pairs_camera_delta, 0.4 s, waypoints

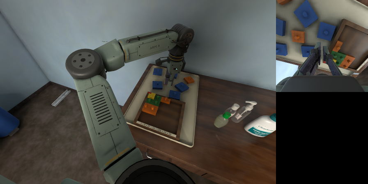R 166 -48 630, 0 69 73, -4 73 -69, 6. Base. Camera 517, 0 -69 -73

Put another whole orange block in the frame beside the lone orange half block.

position x=+27 y=-53 z=+81 rotation rx=+0.1 ry=+0.3 rz=+0.4 grip=+17 | base forward=+0 left=+0 turn_left=+0.0
